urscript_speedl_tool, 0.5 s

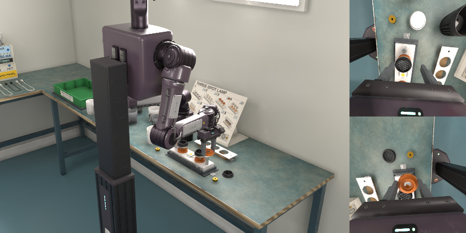R 164 888 1631, 0 100 0, -76 0 -65, 53. L 44 888 1819, 0 100 -1, 75 1 66, 71. Base. Camera 1018, 0 40 92, 100 0 0

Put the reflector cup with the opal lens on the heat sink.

speedl(in_tool([-0.212, -0.025, 0.010, 0.00, 0.00, 0.00]), a=5) # right
rq_move(152) # right
speedl(in_tool([0.210, 0.036, 0.017, -0.01, 0.00, 0.00]), a=5) # left
rq_move(91) # left
set_base([0.000, 0.000, 0.000])
